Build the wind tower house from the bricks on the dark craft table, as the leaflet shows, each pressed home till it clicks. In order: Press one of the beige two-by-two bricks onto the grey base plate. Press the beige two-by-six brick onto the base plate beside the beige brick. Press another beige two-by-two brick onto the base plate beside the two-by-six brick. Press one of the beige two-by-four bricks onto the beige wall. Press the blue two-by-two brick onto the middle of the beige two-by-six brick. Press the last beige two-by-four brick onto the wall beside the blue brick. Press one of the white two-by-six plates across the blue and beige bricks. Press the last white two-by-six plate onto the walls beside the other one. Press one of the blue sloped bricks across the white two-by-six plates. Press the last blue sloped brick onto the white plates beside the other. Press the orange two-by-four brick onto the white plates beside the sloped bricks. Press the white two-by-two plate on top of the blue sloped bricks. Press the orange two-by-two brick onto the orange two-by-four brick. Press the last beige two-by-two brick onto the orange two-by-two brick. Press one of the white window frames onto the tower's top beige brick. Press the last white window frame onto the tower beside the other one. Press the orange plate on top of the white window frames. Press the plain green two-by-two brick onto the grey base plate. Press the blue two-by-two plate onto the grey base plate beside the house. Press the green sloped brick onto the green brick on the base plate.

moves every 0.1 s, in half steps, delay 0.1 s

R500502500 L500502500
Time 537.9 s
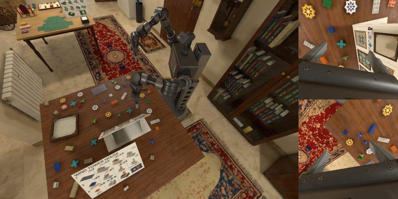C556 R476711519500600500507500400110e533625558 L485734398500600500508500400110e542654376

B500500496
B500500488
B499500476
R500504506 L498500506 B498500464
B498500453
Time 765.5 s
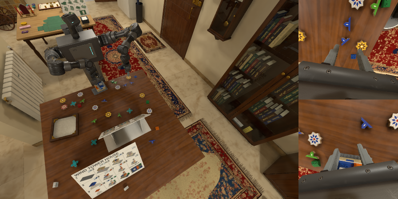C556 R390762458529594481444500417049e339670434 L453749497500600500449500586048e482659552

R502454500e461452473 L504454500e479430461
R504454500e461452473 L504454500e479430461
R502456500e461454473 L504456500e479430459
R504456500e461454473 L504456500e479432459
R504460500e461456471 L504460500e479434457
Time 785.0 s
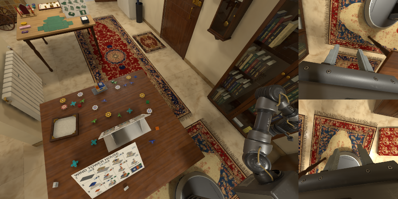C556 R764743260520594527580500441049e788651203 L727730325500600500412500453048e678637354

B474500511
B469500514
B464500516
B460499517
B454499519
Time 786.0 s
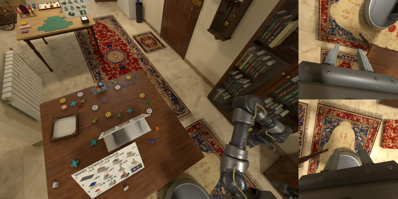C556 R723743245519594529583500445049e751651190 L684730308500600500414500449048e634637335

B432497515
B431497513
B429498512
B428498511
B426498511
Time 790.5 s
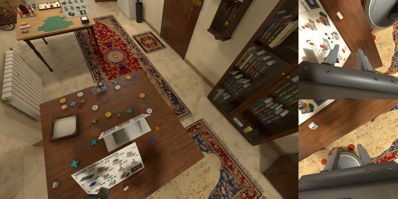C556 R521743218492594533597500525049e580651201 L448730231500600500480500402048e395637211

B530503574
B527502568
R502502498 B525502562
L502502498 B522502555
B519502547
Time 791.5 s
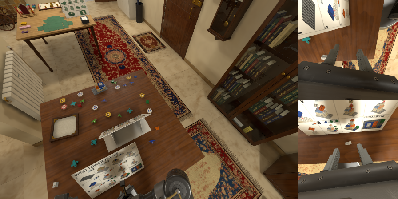C556 R475743241479594527579500561049e537651248 L403730223500600500521500402048e362637185

hold
R502502500
hold
hold
hold
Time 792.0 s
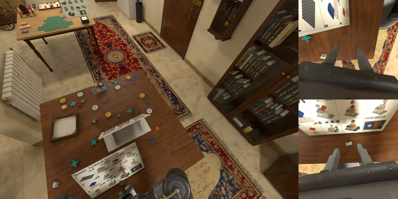C556 R475743241479594527579500561049e536651249 L403729223500600500521500402048e362637184

hold
hold
hold
hold
R498530500492500494500 L474516509 B500500500
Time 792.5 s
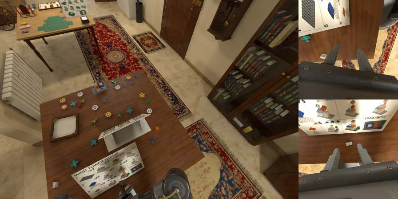C556 R475743241479594527579500562049e536651249 L403730223500600500521500402048e362637184

R496562498484502490500 L446530519
R494592498478502483500 L417546528
R494604500474502481500 L405552536
R494606498474502479500 L399556536e470552487
R496598498476502481500 L401554536
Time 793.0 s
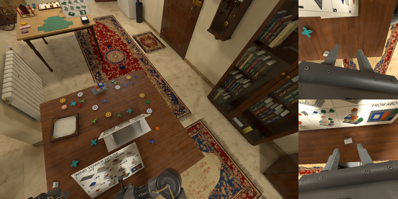C556 R474761240491599512580500561049e532664250 L386738229501600500521500402048e357644182

R498574496482500486500 L399554534e480550496
R498552498488500492500 L399554536e486548502
R498528500494500496500 L399556536
L401554538502498502500
L403556538e505548524
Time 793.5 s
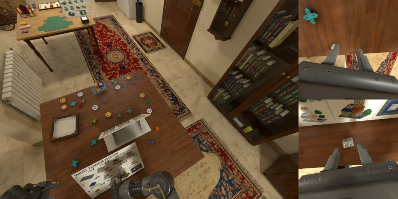C556 R473775240500600500580500560049e526677249 L361752238501600499521499402048e352658182

L409562534
L429578526
L454588519
L478580509
L494558504
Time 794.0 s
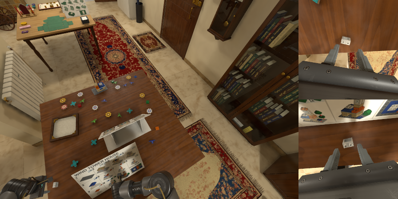C556 R473775240500600500580500560049e525677249 L343769244500600499522499402048e355671190

L502530502
hold
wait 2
L500502500
hold
R502502498 L502502498
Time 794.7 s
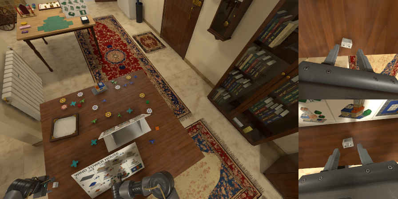C556 R473775240500600500580500560049e525677249 L343775244500600500522500402048e356676191

R504502498 L504502498
hold
hold
hold
R500520500 L500518508500502500500
R500540500 L500536514
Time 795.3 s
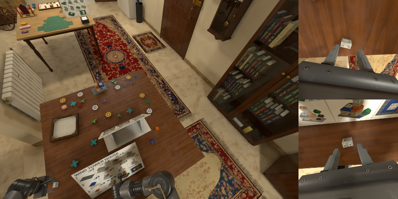C556 R474775240500600500580500560049e526677249 L343775244500600500522500402048e356676191

R500554500 L500552510498502500500
R498554502 L498554506
R498546500 L500548500
R498534498500498500460 L500536498502500500460
R500518498500498500460 L500520498502500500460
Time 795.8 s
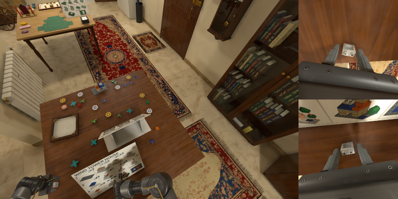C556 R473786240500600500580500560049e524685248 L343785246500600499521499402048e360684196

R500508500500500502460 L500508500500500500460
R502502500500500502460 L502502502500500500464
R502502500500500500467
R500502500 L500502500
hold
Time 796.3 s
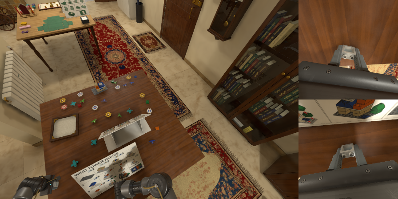C556 R474788240500600500579500561031e524687248 L343788246500600500521500402031e360686196

hold
hold
hold
R500498500 L500498500
R502478498e504472504 L502476498500492500500
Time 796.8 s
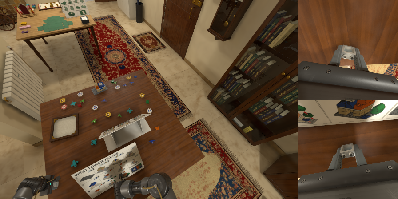C556 R473788240500600500579500561031e524687248 L343788246500600500521500402031e360686196

R506456498e510450506 L502448494500482500500
R512436494 L506418490500462500500
R516432492 L510400482500444500500
R516444492 L512392480500436500500
R512460496 L511390478498434500500
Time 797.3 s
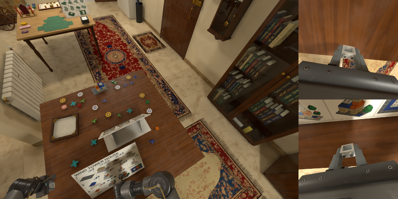C556 R475776239500600500579500561031e527677250 L344773244500600500543500410031e355676190

R506482498 L510392480498434500500
L510392480498432500500
R500502500 L512392480500432500500e495428468
L512392480500432498500e505412472
L513390478498432498500e511410474
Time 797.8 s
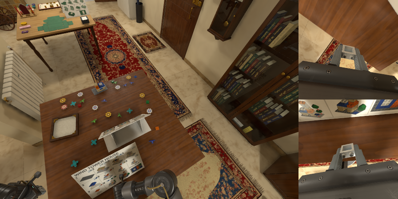C556 R477771238500600500579500561031e529673250 L347746239499600501585501448031e350661180

L512390480498432500500e515416478
L512398480498436500500e519418478
L510406482498442500500e522422481
L508428486498454500500e522436485
L506450490498468500500e516458490
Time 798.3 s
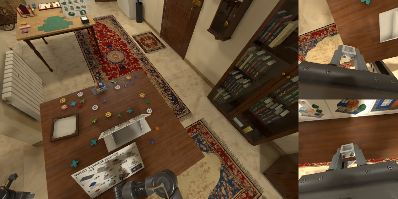C556 R477771238500600500579500561031e529674250 L350719234500600500600500502031e353641174

L502476496500484500500e508478496
L500492500500494500500
hold
hold
hold
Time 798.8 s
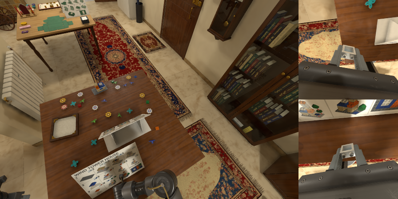C556 R477771238500600500579500561031e529674250 L350712233500600500599500517031e355636173

B499500498
B494500490
B488500480
L504500498 B482500469
L506498498 B476501460
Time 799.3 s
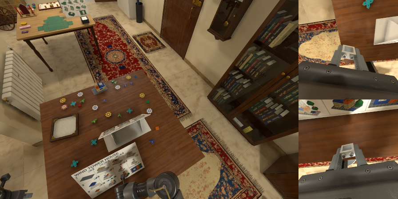C556 R480771237500600500581500558031e533674247 L353713235500600500599500514031e357636174

R504500498 B470501450
L504500500 B466502443
L502500498 B462502436
R502502498 B458503430
L502500498 B456503426
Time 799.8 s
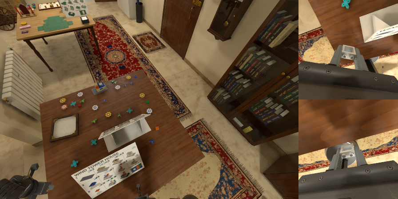C556 R504771222500600500591500541031e557673222 L379712246500600500600500494031e370636185

B454503422
B453503422
B453504420
B454504421
B455503425
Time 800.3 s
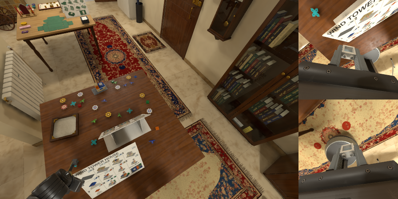C556 R532771192500600500599500513031e583674176 L419712250500600500594500465031e394636196

B458503431
B461503434
B465502441
L500504502 B470502450
L498504502 B476502459
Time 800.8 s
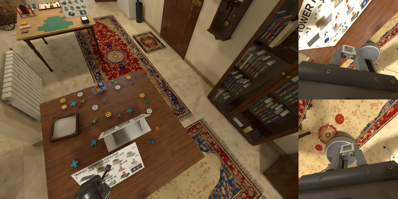C556 R547771162500600500599500489031e593674131 L452712245500600500583500444031e416636199

R498502504 L498504502 B481501468
L498504502 B487501480
L496504502 B493501489
L496504502 B500501495
R500504502 B506501497
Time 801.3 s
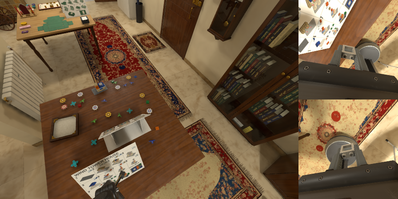C556 R552771145500600500597500477031e594673113 L467712240500600500575500434031e424636198

B511501495
B516501493
B521500491
B526500489
B531500488
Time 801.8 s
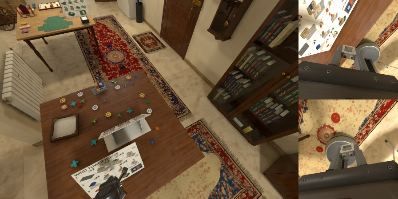C556 R556771150500600500597500477031e598674118 L472712245500600500575500434031e428637203

B536500488
B540500486
B545499485
B549499484
B553499484
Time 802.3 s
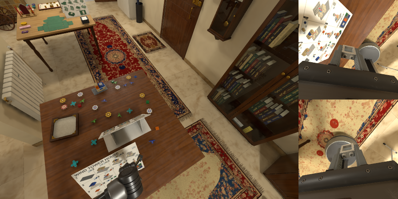C556 R571771163500600500596500474031e613674129 L490712260500600500573500432031e446637220

B556499484
B560498483
B563498484
B566498485
B569498485
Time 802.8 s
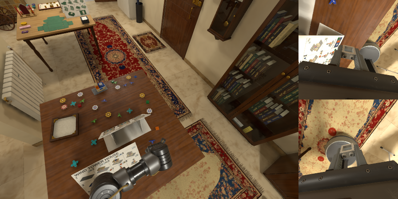C556 R594771180500600500595500469031e636674145 L518712281500600500569500428031e474637246

B569498485
B572498485
B574498485
B574498486
B576499485
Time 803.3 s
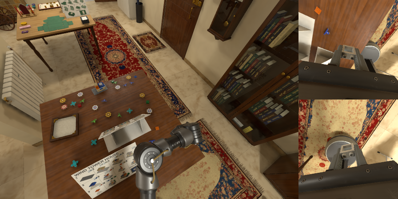C556 R629771203500600500593500463031e666674165 L560712310500600500564500423031e511636275

B576499485
B575498484
B574498483
B574499485
B572499487
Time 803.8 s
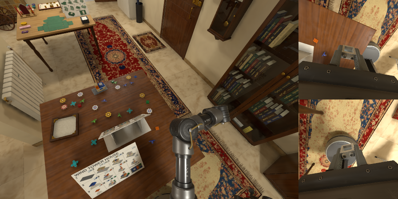C556 R664771225500600500590500457031e699674184 L602712335500600500559500419031e551636303

B571499485
B570499485
B567499485
B565499485
B562499487
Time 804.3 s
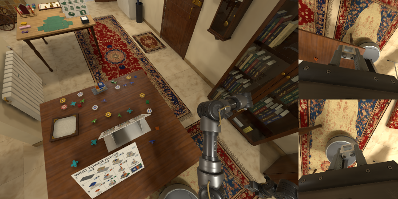C556 R698771243500600500588500452031e730674200 L643712357500600500555500416031e589636328

B558499488
B554499488
B551499489
B547499491
B544499492
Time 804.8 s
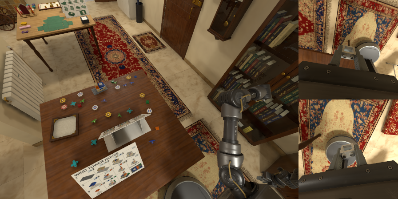C556 R727771256500600500585500448031e757674211 L677712372500600500551500414031e622636346

B539500493
B534500494
B529500493
B523500494
B519500496
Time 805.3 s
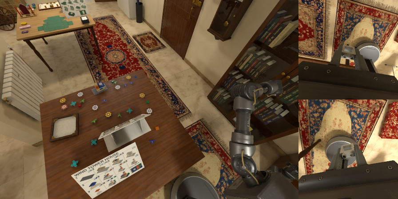C556 R746771264500600500584500445031e774674219 L699712382500600500548500412031e644636357

B514500496
B509500497
hold
B503500502
B506500506
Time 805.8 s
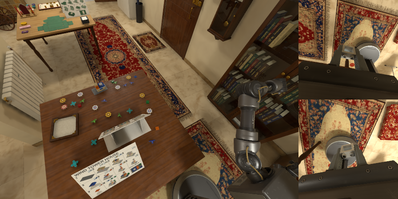C556 R752771266500600500583500445031e780674221 L706712384500600500547500412031e651636360

B510500513
B515500519
B520500525
L498504502 B525500531
R500502502 B529501537
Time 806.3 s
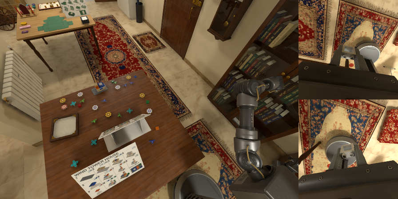C556 R754771274500600500586500449031e785674230 L703712390500600500552500414031e648636363

B533501542
B537501546
B541502551
B545502557
L498504502 B548503559
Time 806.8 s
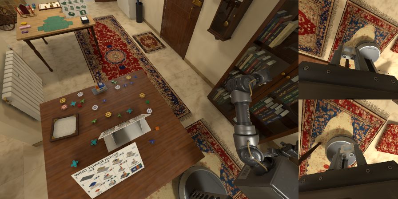C556 R758771299500600500593500463031e795674261 L688712405500600500565500424031e639637370

R498502502 B552503563
B555503567
B558504570
B560504574
B563505576
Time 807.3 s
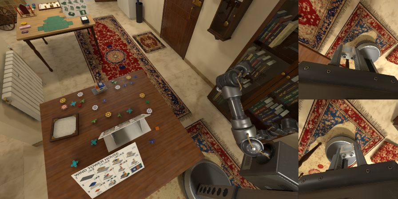C556 R756771338500600500599500486031e801674310 L663712424500600500581500441031e624637378

B565505578
B566505579
L498502500 B569505582
L498502500 B569506584
R498502500 B570506585
